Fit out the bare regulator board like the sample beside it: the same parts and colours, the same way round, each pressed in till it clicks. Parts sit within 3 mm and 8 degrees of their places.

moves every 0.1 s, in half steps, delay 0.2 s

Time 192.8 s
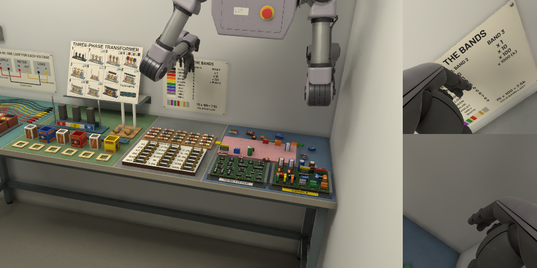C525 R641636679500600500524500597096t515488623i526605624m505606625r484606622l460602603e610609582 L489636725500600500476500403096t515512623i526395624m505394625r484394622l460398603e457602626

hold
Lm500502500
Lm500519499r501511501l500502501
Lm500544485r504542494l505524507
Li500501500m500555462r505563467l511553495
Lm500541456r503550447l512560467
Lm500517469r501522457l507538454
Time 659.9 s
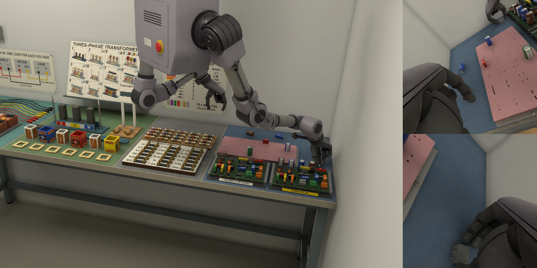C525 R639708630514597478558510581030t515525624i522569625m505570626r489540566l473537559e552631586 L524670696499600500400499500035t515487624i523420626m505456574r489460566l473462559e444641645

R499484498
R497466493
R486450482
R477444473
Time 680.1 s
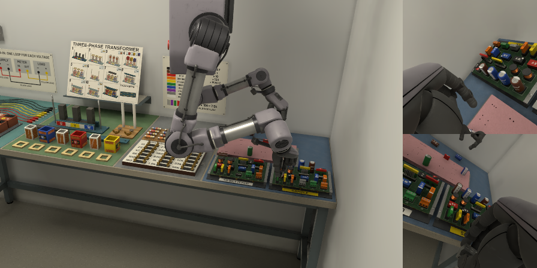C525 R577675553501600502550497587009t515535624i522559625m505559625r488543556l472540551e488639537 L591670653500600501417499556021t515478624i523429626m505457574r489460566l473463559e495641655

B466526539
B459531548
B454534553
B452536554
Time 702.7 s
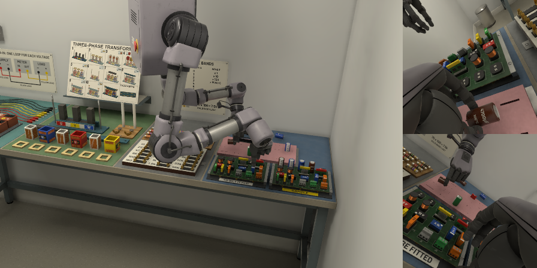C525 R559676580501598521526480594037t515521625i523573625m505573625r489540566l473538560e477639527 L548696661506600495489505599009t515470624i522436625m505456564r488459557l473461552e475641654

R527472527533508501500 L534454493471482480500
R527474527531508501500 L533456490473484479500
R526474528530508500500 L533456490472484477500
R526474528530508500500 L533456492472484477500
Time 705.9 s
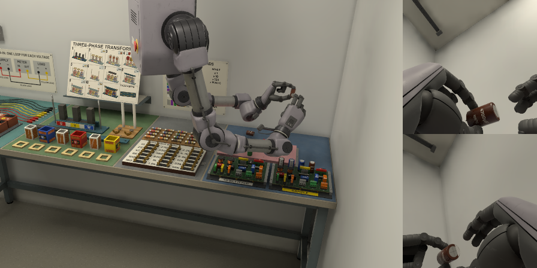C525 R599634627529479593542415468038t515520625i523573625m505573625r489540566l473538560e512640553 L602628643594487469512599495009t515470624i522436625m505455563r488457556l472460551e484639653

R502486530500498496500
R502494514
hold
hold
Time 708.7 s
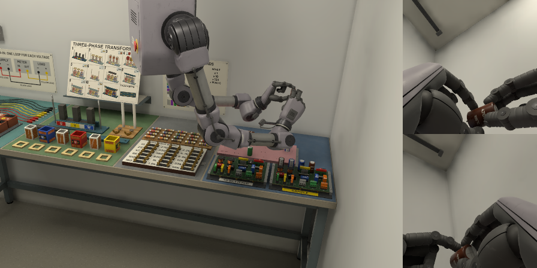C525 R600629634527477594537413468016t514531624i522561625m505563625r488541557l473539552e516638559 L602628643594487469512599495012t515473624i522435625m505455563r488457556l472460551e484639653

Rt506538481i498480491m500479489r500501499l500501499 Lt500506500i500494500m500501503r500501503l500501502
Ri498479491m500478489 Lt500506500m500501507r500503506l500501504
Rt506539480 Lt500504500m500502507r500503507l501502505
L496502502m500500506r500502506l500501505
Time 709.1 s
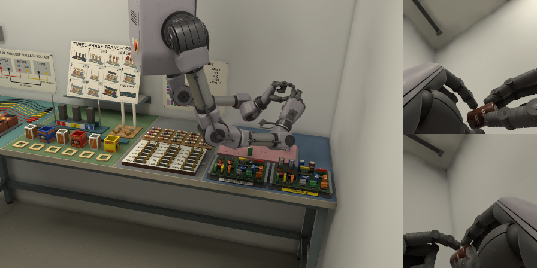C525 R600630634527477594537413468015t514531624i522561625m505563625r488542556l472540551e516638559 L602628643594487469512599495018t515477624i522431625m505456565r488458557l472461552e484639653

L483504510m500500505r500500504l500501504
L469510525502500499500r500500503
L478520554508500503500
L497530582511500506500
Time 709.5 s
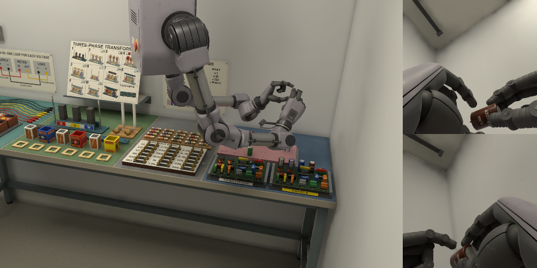C525 R600629634527477594537413468015t514531624i522561625m505563625r488543556l472540550e516638559 L599629644594487469512599495021t515479624i523429625m505457573r489460565l473462558e482639653

L512532600512500508500
L513532597512498508500
L507520560
L502508519
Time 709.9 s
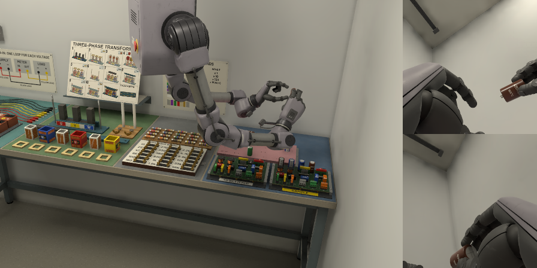C525 R600629634527477594537413468015t514531624i522561625m505563625r488543556l472540550e516638558 L598634659594493468509600502021t515479624i523429625m505457574r489460566l473463559e481638666

hold
hold
R502512486485496496500 L483506501504500514500
R504522470471490493500 L466514502507500525500
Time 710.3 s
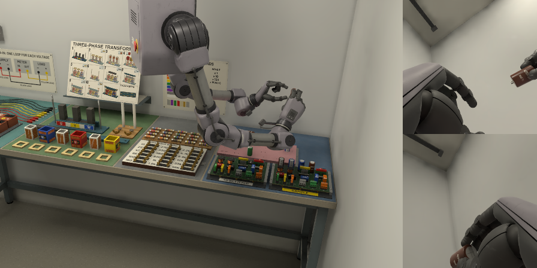C525 R600630634527477594537413468015t514531624i522561625m505563625r488543556l472540550e516638559 L599637667595495468507600505021t515479624i523429625m505457574r489460566l473463559e484636672

R501526462466488493500 L457520502509498529500
R502524464466486493500 L460518503509498531500
R505524467466486493500 L460516505509498529500
R505526467468486492500 L460516503507498530500
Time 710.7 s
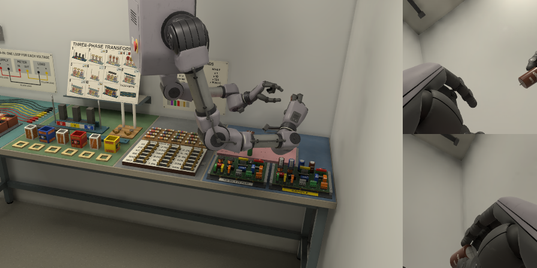C525 R600635629519495598535407489015t514531624i522561625m505563625r488543555l472540550e516639551 L593641668594514469489599511021t515479624i523429625m505457574r489460566l473463559e472639672

R503526468465486491500 L460518503507498530500
R503524468465488491500 L462516504509498529500
R503524468466488493500 L462516504509498529500
R501526469468488492500 L461518502509498529500
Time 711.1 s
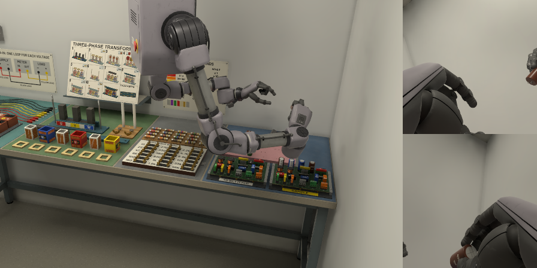C525 R601641621509520598529406516015t514531624i522561625m505563625r488543555l472540550e519638542 L584646669589536472467593516021t515479624i523429625m505457574r489460566l473463559e457640672

R503524468468486492500 L461518502509498529500
R503524468465486491500 L462518504507498530500
R504524470465488491500 L463518506507498530500
R502526471466488493500 L462520504509498531500
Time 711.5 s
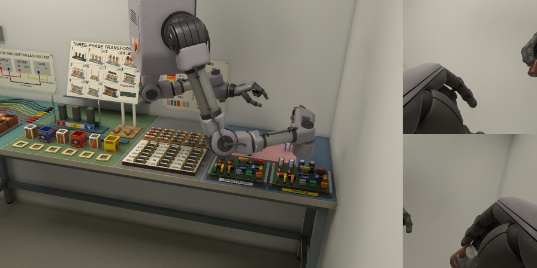C525 R601647614502543591522411541015t514531624i522561625m505563625r488543555l472540550e522637536 L575650669579556476448583522021t515479624i523429625m505457574r489460566l473463559e448640668

R503526472466486493500 L462520504509498531500
R504526470465486491500 L462520504509498531500
R503524472466488493500 L465518505509498529500
R500526471466488493500 L464520503509498531500
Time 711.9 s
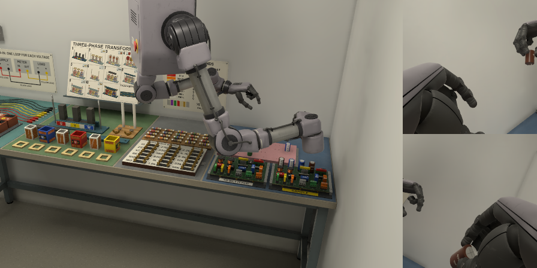C525 R601654607496564577512424564015t514531624i522561625m505563625r488543555l472540550e525635534 L566655671565574480431568526021t515479624i523429625m505457574r489460566l473463559e443640663

R500528471465486491500 L464520503509498531500
R502528471465486491500 L464520503507498530500
R503526472466486493500m500477488 L464520503507498530500
R501526473466486493500 L462520504509498531500
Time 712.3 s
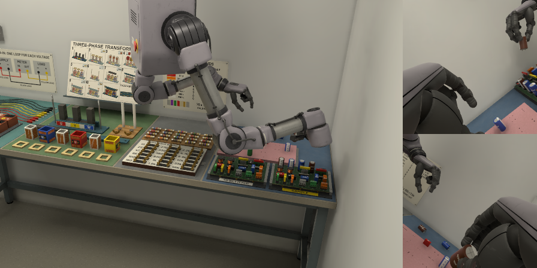C525 R601660601494580560502440580015t514531624i522561625m505563625r488543555l472540550e528634534 L559659672549586486419551528021t515479624i523429625m505457574r489460566l473463559e441640659

R502526471465488491500 L464520503509498531500
R500528471465488491500 L464520503509498529500
R499528474466486493500 L464520503507498530500
R501528473466486493500 L464520503508500532500
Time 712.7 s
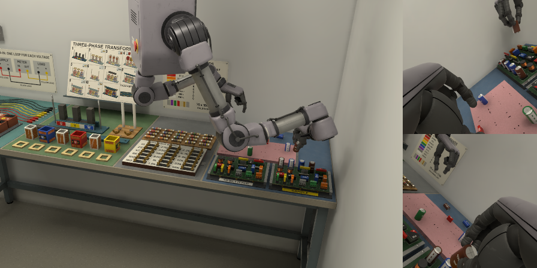C525 R601667593494594535490465593015t514531624i522561625m505563625r488543555l472540550e531633538 L549664673527596493408528529021t515479624i523429625m505457574r489460566l473463559e442640655

R501528473465486491500 L467520504509500531500
R501528473468488492500 L469518503508500527500
R500516485480492496500 L478512501506498517500
hold
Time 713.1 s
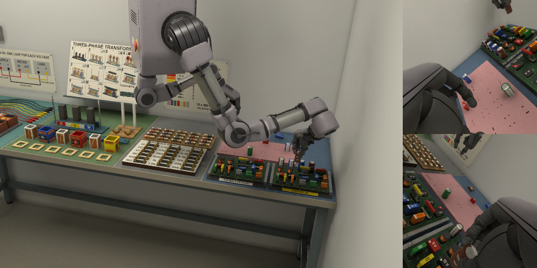C525 R602673587497599513480487597015t514531624i522561625m505563625r488543555l472540550e533633544 L541668674508600498405508530021t515479624i523429625m505457574r489460566l473463559e445641651

L500500500501500502500
hold
L500500500
hold
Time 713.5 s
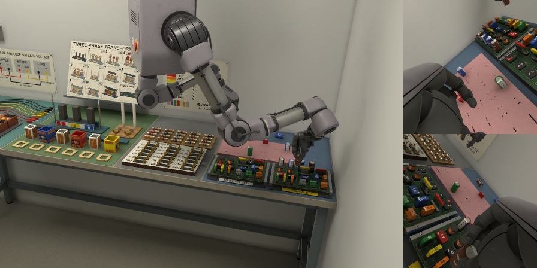C525 R602675584498600504477495597015t514531624i522561625m505563625r488543555l472540550e533632547 L538670674500600501404500529021t515479624i523429625m505457574r489460566l473463559e447641648

hold
R498500501
hold
R500500500498500501500
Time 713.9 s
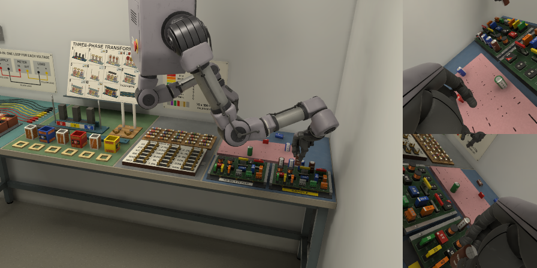C525 R602675585498600504477495597015t514531624i522561625m505563625r488543555l472540550e533632547 L538670674500600501404500529021t515479624i523429625m505457574r489460566l473463559e447641648

R500500500
hold
B497502504
B487508517
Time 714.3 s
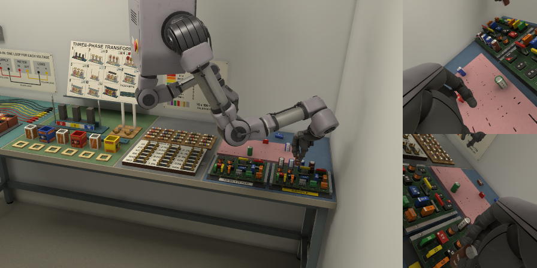C525 R601675585498600504477496597015t514531624i522561625m505563625r488543555l472540550e533632547 L538670674500600501404500529021t515479624i523429625m505457574r489460566l473463559e447641648

B474515535
B461522551
B453526561
B451527564
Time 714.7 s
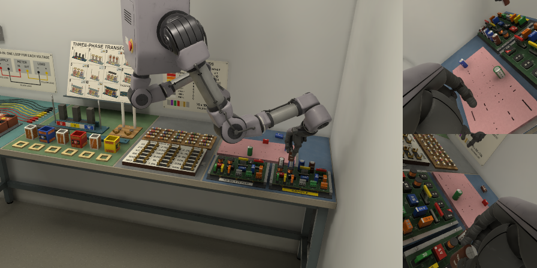C525 R594675596498600504470496595015t514531624i522561625m505563625r488543555l472540550e529632552 L525670680500600501403500522021t515479624i523429625m505457574r489460566l473463559e438641648

B454525561
L502500499 B462521550
B474515535
B487507517
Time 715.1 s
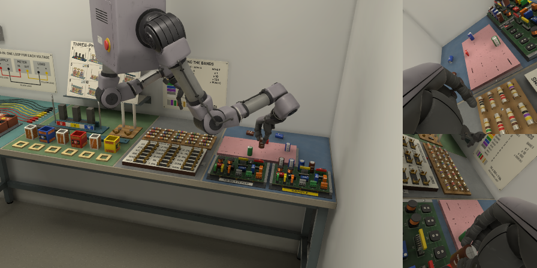C525 R568675623497600503453496588015t514531624i522561625m505563625r488543555l472540550e513632568 L485670693500600501400500504021t515479624i523429625m505457574r489460566l473463559e406641646

hold
hold
hold
hold
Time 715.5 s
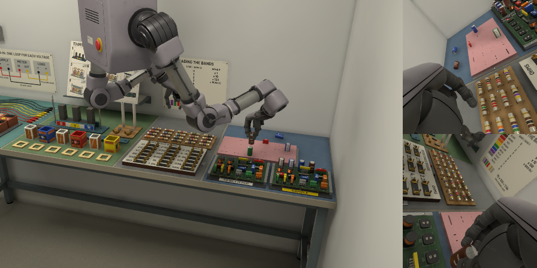C525 R561675628497600503449496586015t514531624i522561625m505563625r488543555l472540550e507633573 L475670695500600501400500500021t515479624i523429625m505457574r489460566l473463559e394641644

hold
hold
R503546501
R503588503
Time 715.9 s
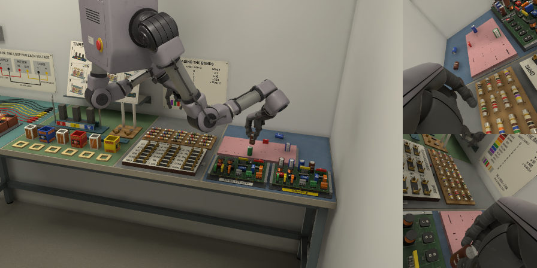C525 R562675628497600503449496586015t514531624i522561625m505563625r488543555l472540550e507633572 L475670695500600501400500500021t515479624i523429625m505457574r489460566l473463559e395641644

R501592502
R501570502
R503540501
hold
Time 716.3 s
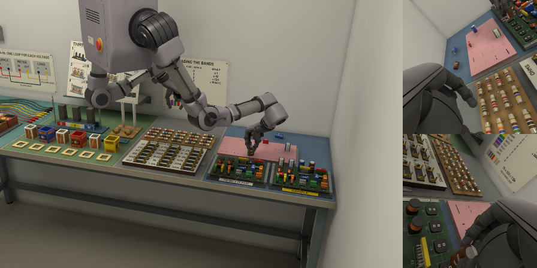C525 R562689628496600503449496586015t514531624i522561625m505563625r488543555l472540550e508632574 L475670695500600501400500500021t515479624i523429625m505457574r489460566l473463559e395641644

R500500500
hold
R498502501
R500508500
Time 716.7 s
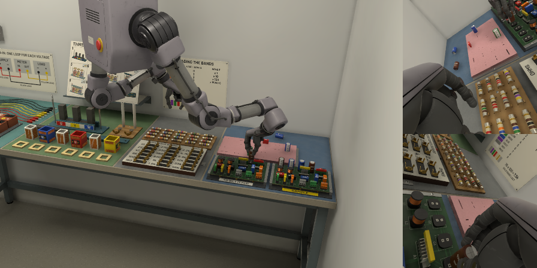C525 R562694629497600503449496586015t514531624i522561625m505563625r488543555l472540550e508631575 L475670695500600501400500500021t515479624i523429625m505457574r489460566l473463559e395641644

R500514500
R500514500502502499500
R500510500
R499508498500500500500
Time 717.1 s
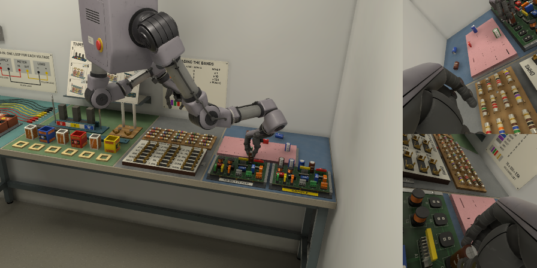C525 R562696629497600503449496586015t514531624i522561625m505563625r488543555l472540550e508631576 L475670695500600501400500500021t515479624i523429625m505457574r489460566l473463559e395641644

R500506500t507539480m500477487
R501504502
hold
hold
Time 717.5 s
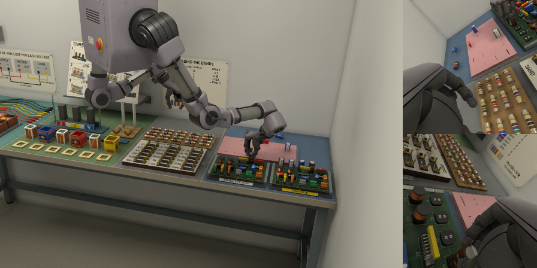C525 R562698629497600503450496586015t515531624i522561625m505562625r488543555l472540550e508631576 L475670695500600501400500500021t515479624i523429625m505457574r489460566l473463559e395641644

R497506499t507540479i498477490m500476487
R496510495t507542478i498477489
R493514494
R493518494
R490522493
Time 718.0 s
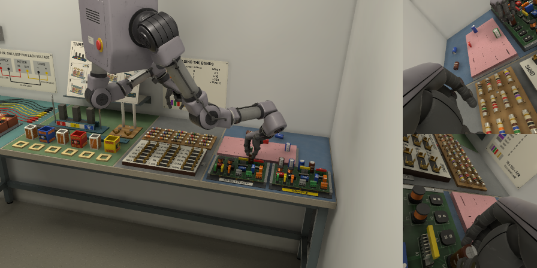C525 R562698629497600504450496586015t515531624i522561625m505562625r488543555l472540550e508631576 L475670695500600501400500500021t515479624i523429625m505457574r489460566l473463559e395641644

R490526492t506543476i498478490m500477488
R487530490
R486532489
R484536489
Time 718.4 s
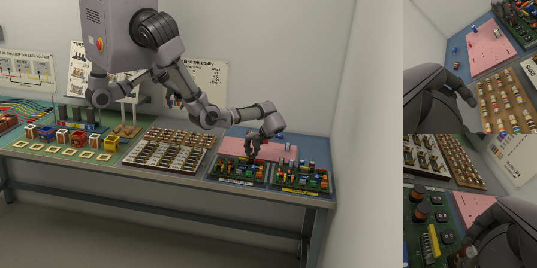C525 R562698629498600504450495586015t515531624i522560625m505562625r488543555l472540550e508631575 L476670695500600501400500500021t515479624i523429625m505457574r489460566l473463559e395641644

R484540488
hold
hold
hold
R487530490
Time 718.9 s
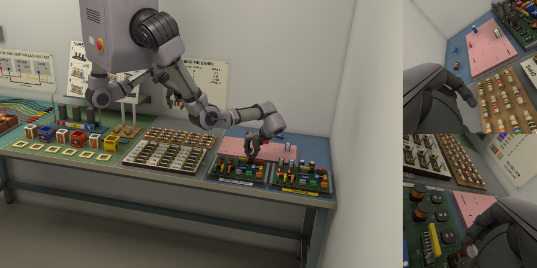C525 R563699628498600505450495586015t515532623i522561625m505563624r488543555l472540550e508632575 L476670695500600501400500500021t515479624i523429625m505457574r489460566l473463559e395641644

R491520495
R495510498
R498504501t504533485i499482493m500482492
R498502501t501512496i500494498m500493497
Rt500500499i500501500m500500499
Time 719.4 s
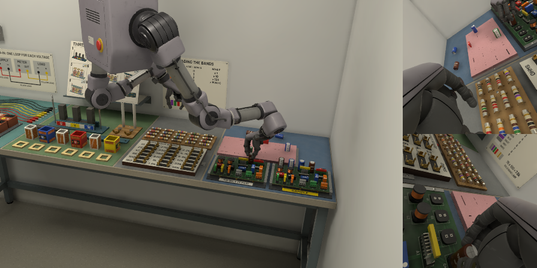C525 R562698629498600504450496586015t515532623i522561625m505563625r488543555l472540550e508631575 L475670695500600501400500500021t515479624i523429625m505457574r489460566l473463559e395641644

Rt500500499m500501500
Ri500501500
Rt500501500i500501500m500501500
R500502500t500498500i500503500m500502500
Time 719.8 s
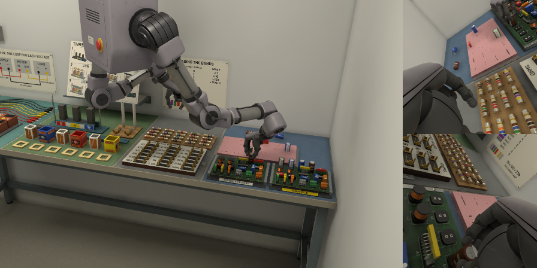C525 R562698629497600503450496586020t515529623i522563625m505565625r488543555l472540550e509631576 L475670695500600501400500500021t515479624i523429625m505457574r489460566l473463559e395641644

Rt500494501i501507500m500507500r500499503l500499502
Rt500492501i501508500m500508500r500499505l501498505
Rt500494501m500505500r500499506l501498506
R500498500t500498500m500501500r500499506l500498505
R500492500r500499505l500499504
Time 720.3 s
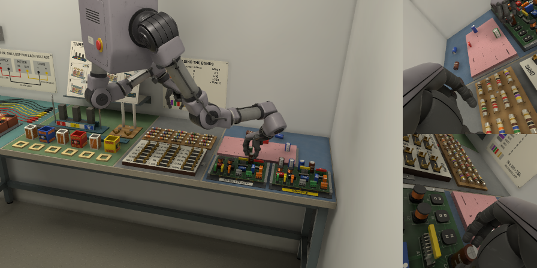C525 R562699629497600503450496586033t515523624i523570625m505572625r488542559l473539554e509631576 L475670695500600501400500500021t515479624i523429625m505457574r489460566l473463559e395641644

R500484500r500499504
R500472500l500500502
R500456500
R500436500
